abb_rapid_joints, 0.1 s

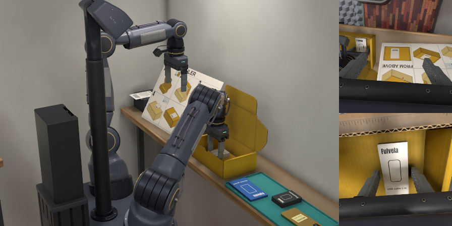R joints -37 66 3 57 -20 71 48, 513 140 26, 0 0 -100, 1 100 0, 61. L joints -10 9 -8 77 -19 95 1, 426 304 277, 0 0 -100, 0 100 0, 110. Torso joints 458. Base. Camera -553 -1352 939, 46 80 -38, 87 -50 -1
T_ROB_R: MoveAbsJ [-36.5,66.1,3.2,56.5,-20.0,71.3,47.5], vmax, fine, tool0;
T_ROB_R: g_MoveTo 60.8;
T_ROB_L: MoveAbsJ [-10.2,9.1,-8.0,76.8,-18.8,94.7,0.8], vmax, fine, tool0;
T_ROB_L: g_MoveTo 110.0;
Set_torso [457.5];
Set_base [0.0,0.0,0.0];

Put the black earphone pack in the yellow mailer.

T_ROB_R: MoveAbsJ [-37.1,64.7,3.4,54.8,-19.5,74.5,47.1], vmax, fine, tool0;
Set_base [0.0,-0.3,0.0];
